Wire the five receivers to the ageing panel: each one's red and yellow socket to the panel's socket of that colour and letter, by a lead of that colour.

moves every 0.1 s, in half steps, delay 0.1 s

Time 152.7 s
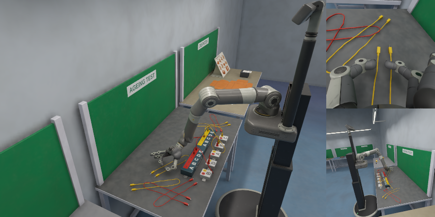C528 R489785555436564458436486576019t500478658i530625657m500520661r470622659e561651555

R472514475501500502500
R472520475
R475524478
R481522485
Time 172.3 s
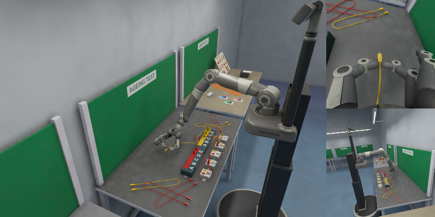C528 R497771597451566444416480550004t500484659i530598675m500511661r470599674e582637628

R504406491545456510500
R505410488551450512500t500510494i500498501m500485491r500498501
R509418489556448513500
R515438487554448514500
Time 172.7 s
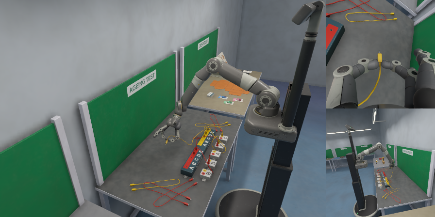C528 R498751595461580455409461510004t500484659i530595676m500511661r470596676e583613613

R517458487554446514500r500499500
R521478488552446514500
R524492489550446515500
R530500487546446516500
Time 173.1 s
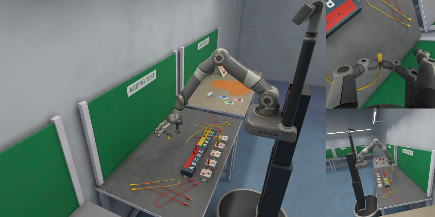C528 R503743593465590474420457458004t500484659i530595676m500511661r470594676e586601602

R533500484544448514500
R535500486542448515500
R539500485539448514500
R544502487537450514500
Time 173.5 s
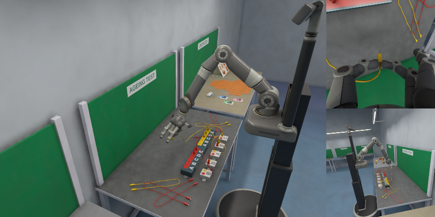C528 R510743590461591489451469418004t500484659i530595676m500511661r470594676e590596600

R546500487535450513500
R550500486531450512500
R554502485526450509500
R557502488521452508500e523492529
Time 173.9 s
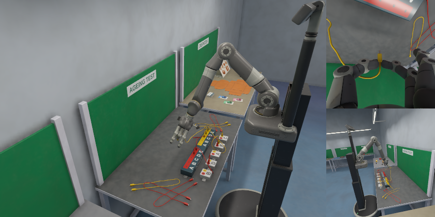C528 R520744587454589495489489401004t500484659i530595676m500511661r470594676e594592601

R559500487519454509500e525494535
R563500486515454508500
R566502485512456507500
R568502484508458506500
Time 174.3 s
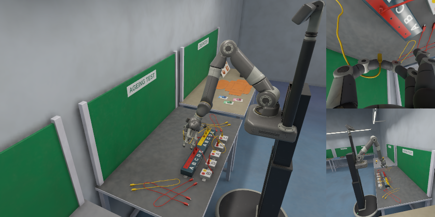C528 R534743584451587490525503403004t500484659i530595676m500511661r470594676e599591609

R570500484504460505500
R575500485499462504500
R577504486495466504500
R582514487488470503500e559538597
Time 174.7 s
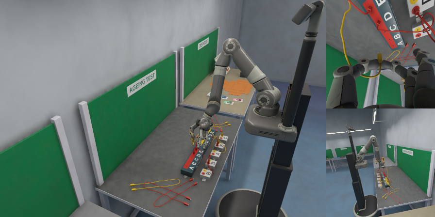C528 R550744581452585478552508415004t500484659i530595676m500511661r470594676e608592621

R583526486484474503500e564560613
R582544487480480504500e561588620
R575564487478488504500e555616619
R561582487481492506500e540634603
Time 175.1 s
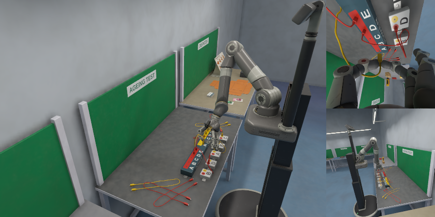C528 R568751577455580460566500425004t500484659i530595676m500511661r470594676e620610646

R547594491485494504500
R531590493490498501500
R516576497
R504552499
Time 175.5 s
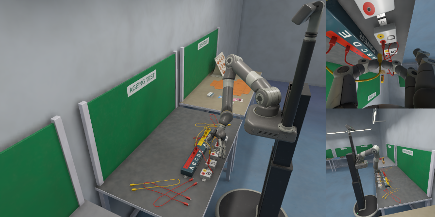C528 R577770575454574451569495428004t500484659i530595676m500511661r470594676e622636658

R500532500
R501514502
R501504502
hold
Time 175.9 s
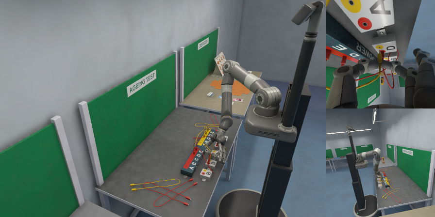C528 R577776575454574451569494427004t500484659i530595676m500511661r470594676e620640658

hold
R500502500499500498500
R501506502499500496500
R501508502
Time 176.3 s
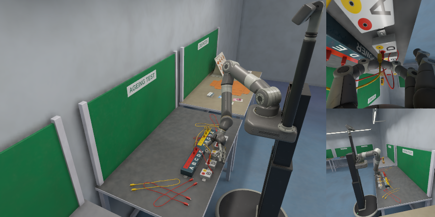C528 R577777575455575451569494427004t500484659i530595676m500511661r470594676e620640658

R500508500
R500506500
R500504500e501506502
R500504500e501504502
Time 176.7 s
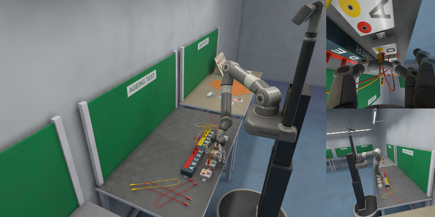C528 R577778575456575451569493428004t500484659i530595676m500511661r470594676e620641658

R500504500e498502501
Re498502499
hold
hold
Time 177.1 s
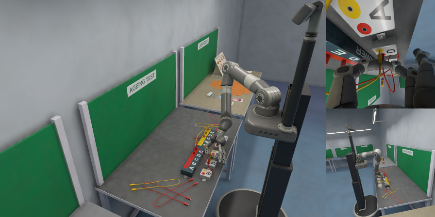C528 R577779575456575451568493427004t500484659i530595676m500511661r470594676e620642658

R500504500t500514491i500501500m500478486r500501500
R500506500502500499500t500515490m500476484
R499504498508500491500t500516490i500500499
R499502498516500483500i500499500
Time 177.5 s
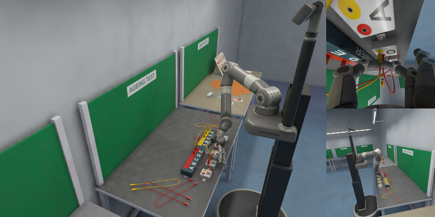C528 R577779575457577453568493427004t500484659i530595676m500511661r470595676e615640656

R497502497519498480500r500499500
R497500497519498480500
R499500498519498480500
R499500498519498480500e426450409
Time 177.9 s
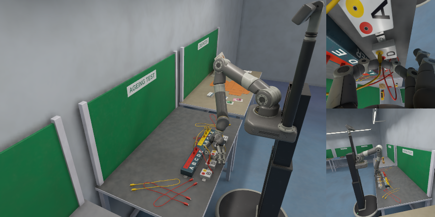C528 R577780575470588464568494427004t500484659i530595676m500511661r470594676e595627638

R497500497519500480500
R498500499517500480500
R498504499511498488500
R500510500
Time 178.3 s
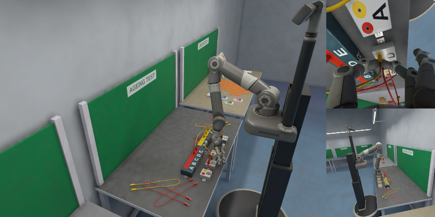C528 R577780575481595474568494427004t500484659i530595676m500511661r470594676e584620621

R501512502
R500514500
R499516498
R499520498
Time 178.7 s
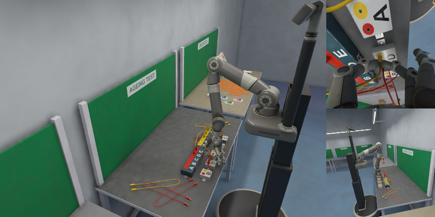C528 R577781575481595475568494427004t500484658i530595676m500512661r470594676e583621620

R499520498
R500520500
hold
hold
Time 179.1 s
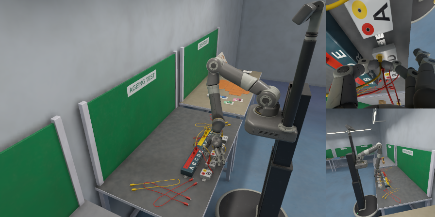C528 R576782575481595475569494427005t500484658i530595676m500512660r470594676e582622620

R502512499
R502506499t500512494m500480490
R502504499t500504498m500493497
R500500500t500499500m500501500
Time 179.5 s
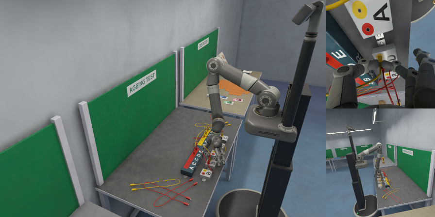C528 R576782575482595475568494427005t500484658i530595676m500512660r470594676e582621620

R500498500t500498500m500502500
R500494500t500496500m500504500
R503480503t500495500m500505500
R504464507i500514493m500506500r500514493
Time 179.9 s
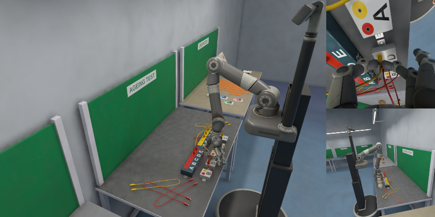C528 R577780575482595475568494427011t500481658i530595676m500515660r470594676e584619620

R502442514i500520489r500517491
R495424524i500522486r500521488
R483408536t500499500i500516489r500518488
R475404543i500511491r500513490
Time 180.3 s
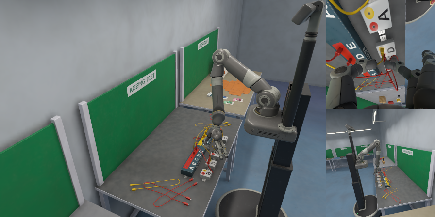C528 R575764580481595475568494427017t500479658i530617663m500519660r470616664e597602621

R482432530499500498500i500507494r500508493
R493466512
R497472503i500503498
R502464506499502498500r500502499
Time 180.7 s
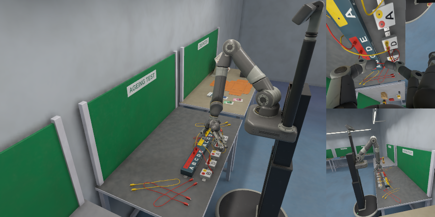C528 R573753584482595475568494427018t500479658i530624657m500519660r470623658e609593622

R510462520501508496500
R516470535502516491500
R522484556504524484500
R529494573504530478500r500501499e518484491
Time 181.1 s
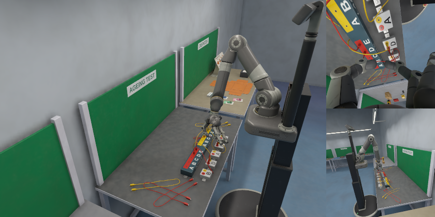C528 R576746592486597479559491420018t500479658i530625657m500519660r470623658e617587621

R536498583503534474500e510490493
R538498589502538472500e503494497
R537500593502542470500e499502502
R537502593501544466500e493510510
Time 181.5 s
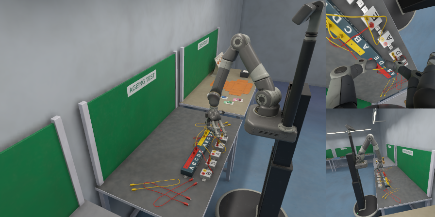C528 R585746612500598482531482406018t500478658i530625657m500519660r470623658e620585621

R539502593498546465500e489520520
R540502595494548466500e487528529
R538502595492550465500
R538502595490550465500
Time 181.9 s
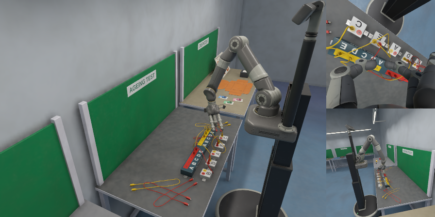C528 R593746632518595474490475404018t500478658i530625657m500519660r470623658e618591627

R540502597486552467500
R542502596484554467500
R542504596483554470500
R542506596483556471500
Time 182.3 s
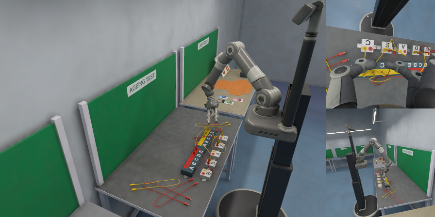C528 R602746653525585454446472420018t500478658i530625657m500519660r470623658e618605641

R544508596482556474500
R544514596483556476500
R546532595484558480500
R545550591485556484500
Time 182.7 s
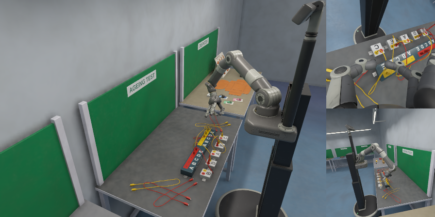C528 R611749674515574434414477455018t500478658i530625657m500519660r470623658e624626655

R543570583488552489500
R541584576491548492500
R534596561494540495500
R526602547499530496500
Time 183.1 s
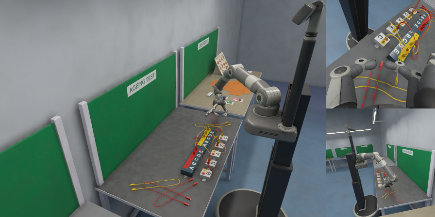C528 R619766690495568426402482490018t500478658i530625657m500519660r470623658e636657665

R516594527501518498500
R507580510502508499500
R501558504
R500538500502500501500
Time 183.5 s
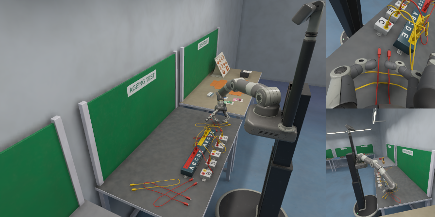C528 R621783694489567427401483499018t500478658i530625657m500519660r470623658e640680664

R500520500
hold
hold
hold
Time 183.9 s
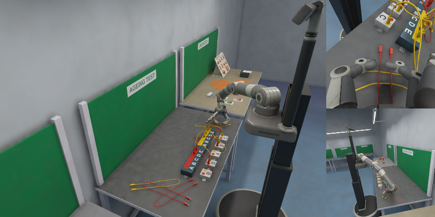C528 R621785694489568427402483499018t500478658i530625657m500519660r470623658e641683663

R498500492
R496502485
R494508473502500501500
R495514462502502501500
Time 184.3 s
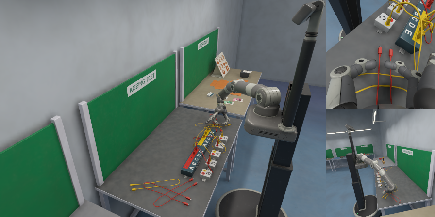C528 R621786691489568428402482499018t500478658i530625657m500519660r470623658e640677664

R495518460
R494522466
R497522476
R500520485
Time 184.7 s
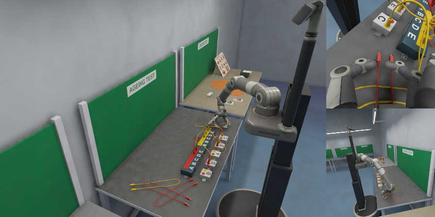C528 R620791683488568428402482500018t500478658i530625657m500519660r470623658e639672665

R500516494
R499512498
hold
hold
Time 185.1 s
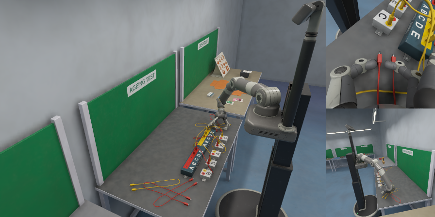C528 R620793682488569428402482500018t500479658i530625657m500519660r470623658e639674665

Rt500504500m500496500
Rt500505500m500495500
Rm500495500
Rt500504500m500495500
R500500500t500503500m500495500
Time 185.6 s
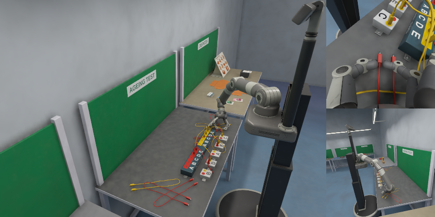C528 R620793682488569428402482500009t500483658i530625657m500515660r470623658e639674665

Rt500503500m500495500
Rt500502499m500495498r500501499
Rt500503498i500498502m500494497r500499500
Ri500497503m500494497r500498501
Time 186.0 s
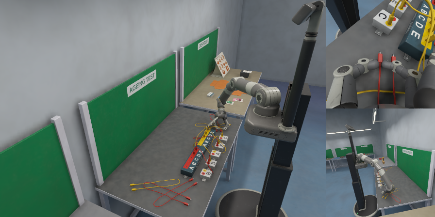C528 R620793683488569428402482500005t500484658i530625657m500512661r470623659e639674665

Rt500504498i500496503m500493497r500498501
Ri500496503m500493496r500500499
R500498500t500505497i500497502m500492495r500502498
R500496500i500494505m500491495r500503498
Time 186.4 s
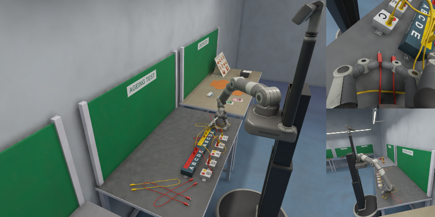C528 R620793683488568428402482500005t500484658i530620661m500512660r470615665e639674665

R500488500t500506497i500493505m500490495r500503498
R499480498
R500472500t500507496i500496503m500489494r500501499
R500468500t500508495i500497502m500488493e492466502
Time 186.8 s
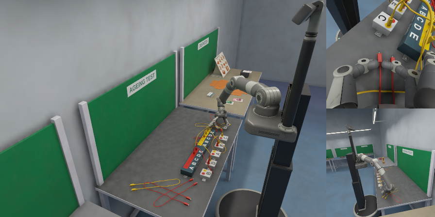C528 R620790682488568428402482500005t500484659i530613666m500512661r470617664e639670665

R500480500i500496502m500487493r500499501
R500494500t500509495i500496502m500487492r500497502
hold
Rt500510494i500498502m500485491
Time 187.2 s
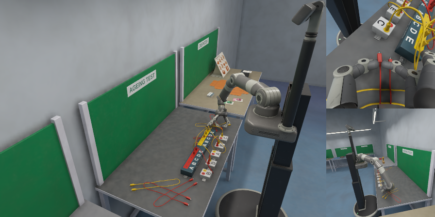C528 R620787682488569428402482500005t500484659i530609669m500512661r470615665e638667665

Ri500497502m500484491r500496502
R499498498t500511493m500484490r500495503
R500488500i500496502m500483490r500494504
R500472500t500512493i500495503m500482489r500492505
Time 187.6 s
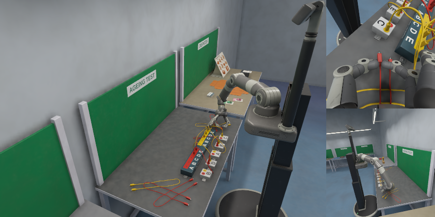C528 R620786682488568428402482500005t500484659i530606671m500512661r470610668e638666665

R500448500i500493504r500492505
R500424500501502498500i500493504r500493504
R499404504502506491500t500511493i500494503m500483490r500494503
R497392505500512485500i500496502
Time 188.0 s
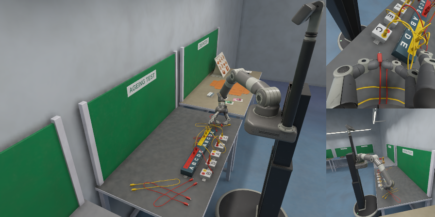C528 R620773683488570429401484501004t500484659i530599674m500512661r470602673e637649665

R496388507502518479500i500497501r500496502
R499386511504526472500t500511494r500496502
R498386513506532469500m500484491e475400464
R498388513508538471500i500499500r500497501e475400455
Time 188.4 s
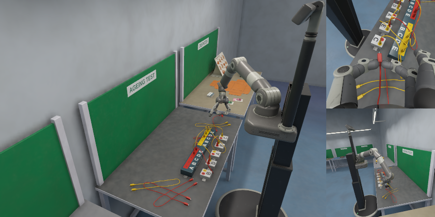C528 R619749685489574434401501517004t500484659i530595676m500512661r470597676e633626658

R498386513513542473500t500510494
R499388513516546475500m500484490
R501386512517550480500
R501388512518552484500
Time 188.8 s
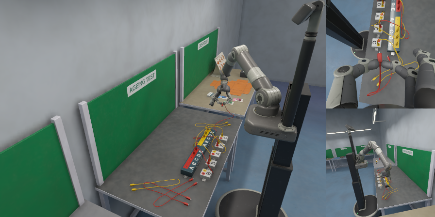C528 R619724688484584447415515550004t500484659i530594676m500512661r470594676e631602645

R499388511522554490500
R499388511524556495500
R501386510525558501500
R501386510527558507500
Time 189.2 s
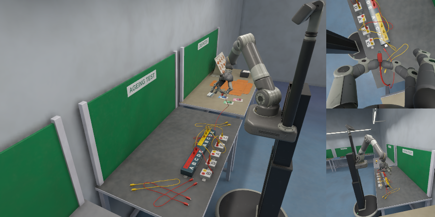C528 R618699691472592473444508583004t500484659i530594676m500512661r470594676e635581623

R500388508527556513500
R502390508526556518500
R502390508525554522500
R500390508527552528500
